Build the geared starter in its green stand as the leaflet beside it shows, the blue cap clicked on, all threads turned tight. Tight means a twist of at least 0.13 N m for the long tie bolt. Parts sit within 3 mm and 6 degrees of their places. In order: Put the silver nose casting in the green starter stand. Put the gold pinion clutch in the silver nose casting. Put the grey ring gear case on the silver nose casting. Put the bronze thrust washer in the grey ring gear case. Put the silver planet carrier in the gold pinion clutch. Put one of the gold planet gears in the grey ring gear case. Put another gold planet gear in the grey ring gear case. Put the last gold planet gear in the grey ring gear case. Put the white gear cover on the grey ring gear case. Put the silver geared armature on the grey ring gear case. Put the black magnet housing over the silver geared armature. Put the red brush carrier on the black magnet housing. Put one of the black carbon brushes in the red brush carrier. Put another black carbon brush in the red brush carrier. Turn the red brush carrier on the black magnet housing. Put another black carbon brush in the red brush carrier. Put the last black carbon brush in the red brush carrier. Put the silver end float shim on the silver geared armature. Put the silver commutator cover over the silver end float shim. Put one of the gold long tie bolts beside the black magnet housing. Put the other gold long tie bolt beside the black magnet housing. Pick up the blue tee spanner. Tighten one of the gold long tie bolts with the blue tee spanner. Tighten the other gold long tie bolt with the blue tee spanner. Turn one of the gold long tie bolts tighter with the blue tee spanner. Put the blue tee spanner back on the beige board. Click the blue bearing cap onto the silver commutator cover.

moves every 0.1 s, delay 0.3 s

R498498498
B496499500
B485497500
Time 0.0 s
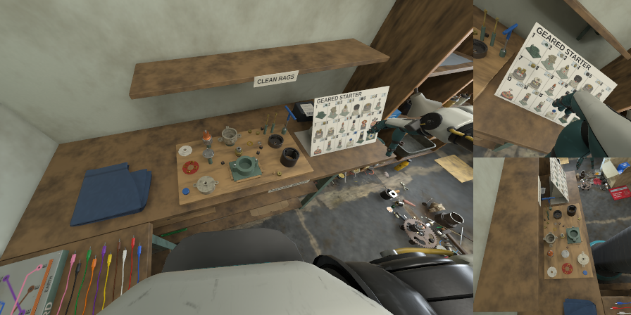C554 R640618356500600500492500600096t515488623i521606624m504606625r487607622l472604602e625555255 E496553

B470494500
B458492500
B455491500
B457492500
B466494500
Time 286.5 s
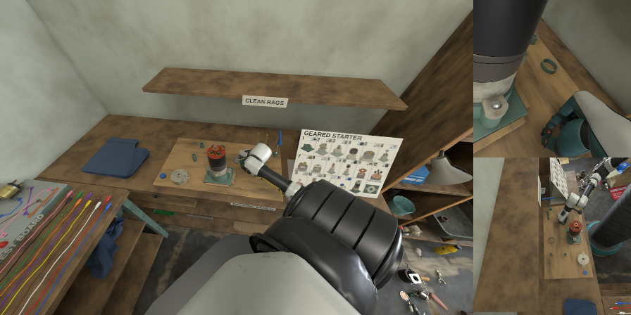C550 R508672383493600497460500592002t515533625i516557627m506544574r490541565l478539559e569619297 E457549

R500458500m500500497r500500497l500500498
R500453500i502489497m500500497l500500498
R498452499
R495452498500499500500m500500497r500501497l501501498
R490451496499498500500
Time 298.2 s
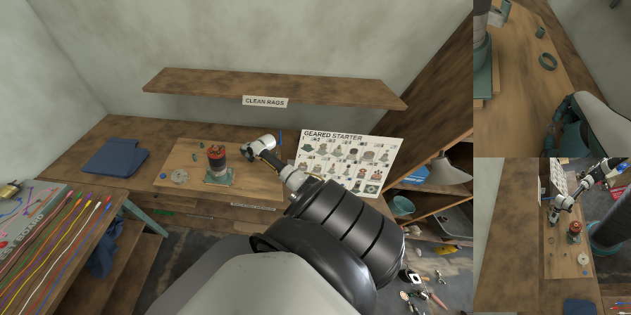C550 R514678400500600500436500577011t517528607i517565608m506543574r490541566l479539560e561615310 E457549

Ri500495500
Ri501495500
Ri501495500
Ri501495500
Rt500501500i500499500
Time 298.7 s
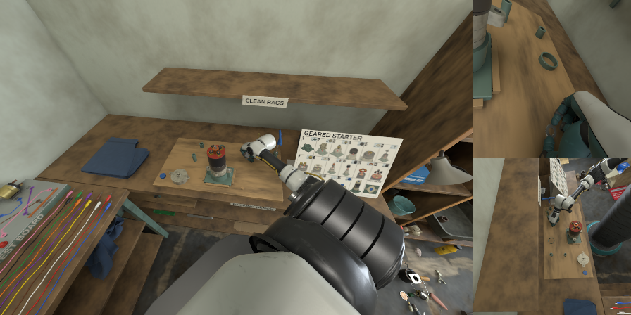C550 R514678400500600500436500577011t517525607i518559608m507543574r490541566l479539560e561615310 E457549

Rt500504499i500498499m500500499r500500499l500500499
Rt500505498i500497497m500500497r500500497l501500497
hold
R499492500m500500497r499500497l501500497
R499477500i501495498m500500497r499500497
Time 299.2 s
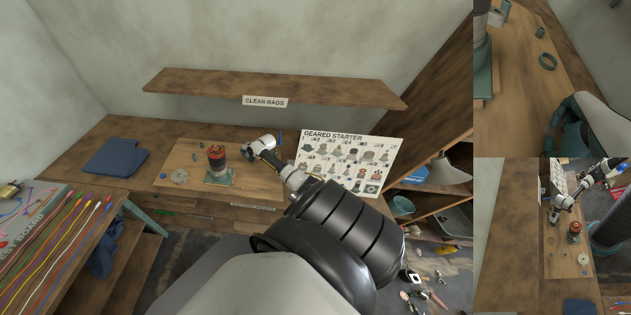C550 R514678400500600500436500577010t517526607i519557608m507543574r490541566l479539560e561615310 E457549

R499462500t500502498m500500497r500500497l500500498
R499453499
R499450498m500500497r500501497l500500498
R498450498
R494451495
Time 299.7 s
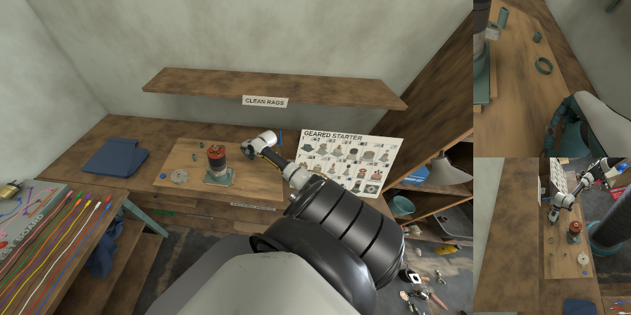C550 R515671400501600500436500577009t518527607i518559608m507543569r490540561l479539556e565612310 E457549

R486452489m500501498r500501499l500501499
R478453482
R471457475
R467459472
R464460471
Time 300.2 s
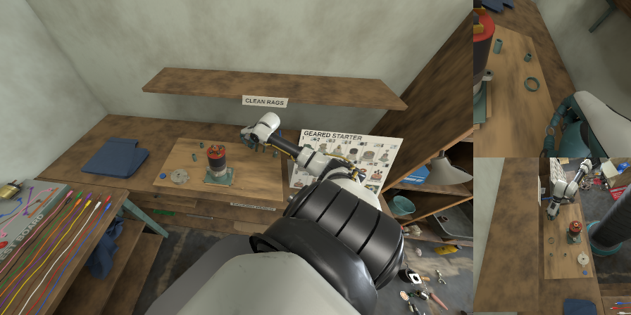C550 R512647398501600500436500577009t518527607i518559609m507544566r490541558l479540553e577598316 E457549

R464461471
R464463471
R463468471
R460475470
R461488471
